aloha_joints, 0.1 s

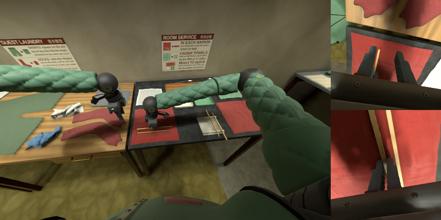R joints 82 29 -104 120 75 -79 4, 569 15 824, -1 0 -100, -100 2 1, 6. L joints 107 52 -115 131 89 -74 -14, 581 188 961, 1 -1 -100, 100 -1 1, 35. Torso joints 672. Base. Head -7 46. Camera 144 -8 1432, 68 -9 -72, -12 -99 0
[1.862, 0.902, -2.011, 2.278, 1.558, -1.288, -0.246, 0.32, 1.434, 0.509, -1.810, 2.099, 1.305, -1.372, 0.078, 0.06, 0.672, 0.000, 0.000, 0.000, -0.122, 0.800]

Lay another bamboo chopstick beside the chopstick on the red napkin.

[1.861, 0.903, -2.011, 2.278, 1.558, -1.287, -0.247, 0.32, 1.434, 0.508, -1.811, 2.097, 1.302, -1.371, 0.076, 0.05, 0.672, 0.000, 0.000, 0.000, -0.123, 0.800]
